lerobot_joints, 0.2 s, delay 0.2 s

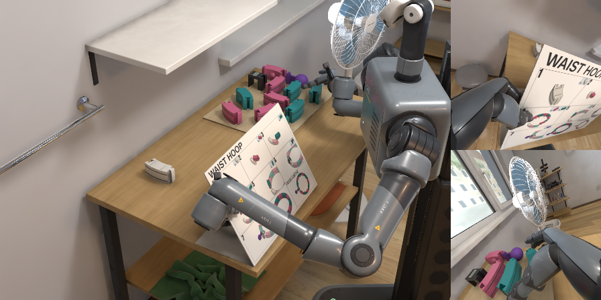R joints -55 7 22 132 -38 -55 152, 196 -616 121, 68 -57 -47, -64 -77 0, 96, tips 17 -13 122, 29 106 123, 6 107 125, -18 107 121. L joints 29 47 -15 98 98 -92 36, 514 165 148, -67 -55 -50, -74 44 51, 0, tips 16 -39 124, 24 -52 125, 6 -53 124, -13 -53 121. Torso joints 614. Camera 510 1410 1205, 1 -82 -57, -100 0 -2
{"right_j1.pos": -54.7, "right_j2.pos": 6.6, "right_j3.pos": 22.1, "right_j4.pos": 132.5, "right_j5.pos": -38.2, "right_j6.pos": -55.3, "right_j7.pos": 152.1, "right_grip.pos": 100, "right_thumb_x.pos": 16.8, "right_thumb_y.pos": -12.7, "right_thumb_z.pos": 121.9, "right_index_x.pos": 29.1, "right_index_y.pos": 106.0, "right_index_z.pos": 123.5, "right_middle_x.pos": 5.6, "right_middle_y.pos": 107.1, "right_middle_z.pos": 124.6, "right_ring_x.pos": -18.0, "right_ring_y.pos": 106.9, "right_ring_z.pos": 121.1, "left_j1.pos": 28.8, "left_j2.pos": 46.8, "left_j3.pos": -14.5, "left_j4.pos": 97.8, "left_j5.pos": 97.5, "left_j6.pos": -91.9, "left_j7.pos": 36.0, "left_grip.pos": 0, "left_thumb_x.pos": 16.3, "left_thumb_y.pos": -38.7, "left_thumb_z.pos": 123.8, "left_index_x.pos": 23.9, "left_index_y.pos": -51.5, "left_index_z.pos": 125.2, "left_middle_x.pos": 5.6, "left_middle_y.pos": -52.7, "left_middle_z.pos": 123.6, "left_ring_x.pos": -13.1, "left_ring_y.pos": -52.7, "left_ring_z.pos": 121.3, "t1.pos": 614.2}

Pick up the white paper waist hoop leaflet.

{"right_j1.pos": -54.7, "right_j2.pos": 6.6, "right_j3.pos": 22.1, "right_j4.pos": 132.5, "right_j5.pos": -38.2, "right_j6.pos": -55.2, "right_j7.pos": 152.1, "right_grip.pos": 100, "right_thumb_x.pos": 16.8, "right_thumb_y.pos": -12.7, "right_thumb_z.pos": 121.9, "right_index_x.pos": 29.1, "right_index_y.pos": 105.9, "right_index_z.pos": 123.5, "right_middle_x.pos": 5.6, "right_middle_y.pos": 107.0, "right_middle_z.pos": 124.6, "right_ring_x.pos": -18.0, "right_ring_y.pos": 106.8, "right_ring_z.pos": 121.1, "left_j1.pos": 33.8, "left_j2.pos": 48.1, "left_j3.pos": -13.3, "left_j4.pos": 84.4, "left_j5.pos": 99.1, "left_j6.pos": -97.0, "left_j7.pos": 27.1, "left_grip.pos": 0, "left_thumb_x.pos": 21.7, "left_thumb_y.pos": -72.4, "left_thumb_z.pos": 106.4, "left_index_x.pos": 21.9, "left_index_y.pos": -29.6, "left_index_z.pos": 115.3, "left_middle_x.pos": 5.6, "left_middle_y.pos": -46.5, "left_middle_z.pos": 119.9, "left_ring_x.pos": -13.1, "left_ring_y.pos": -47.3, "left_ring_z.pos": 119.0, "t1.pos": 614.3}
